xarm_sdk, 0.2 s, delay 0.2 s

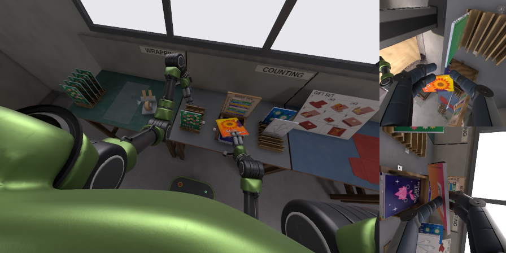R 436 -149 1047, 93 27 -23, 19 17 97, 0, tips 0 -7 144, 12 11 146, -12 10 147. L 583 135 1085, -48 -43 -77, 85 0 -53, 25, tips 0 22 146, 12 -20 147, -12 -20 146. Base. Camera 95 17 1693, 45 12 -88, 25 -97 0
right.set_servo_cartesian([435.7, -148.9, 1046.6, 103.3, 6.2, 107.6])
right.set_gripper_position(2)
right.move_thumb(0.0, -6.9, 144.0)
right.move_index(11.5, 10.8, 146.0)
right.move_middle(-11.5, 10.2, 146.9)
left.set_servo_cartesian([583.1, 135.3, 1084.6, -145.6, 21.6, 104.0])
left.set_gripper_position(168)
left.move_thumb(0.0, 21.8, 145.9)
left.move_index(11.5, -20.0, 146.6)
left.move_middle(-11.5, -20.2, 146.4)
base.move(0.0, 0.0, 0.0)

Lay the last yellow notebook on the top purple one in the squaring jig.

right.set_servo_cartesian([414.2, -168.6, 1004.8, 101.9, 0.1, 90.1])
right.set_gripper_position(0)
right.move_thumb(0.0, 20.0, 127.2)
right.move_index(11.5, -13.2, 133.0)
right.move_middle(-11.5, -17.7, 130.9)
left.set_servo_cartesian([555.0, 134.1, 1055.0, -171.6, 1.4, 92.0])
left.move_thumb(0.0, 21.6, 145.8)
left.move_index(11.5, -19.6, 146.1)
left.move_middle(-11.5, -20.4, 146.4)
base.move(0.0, -0.2, 0.0)
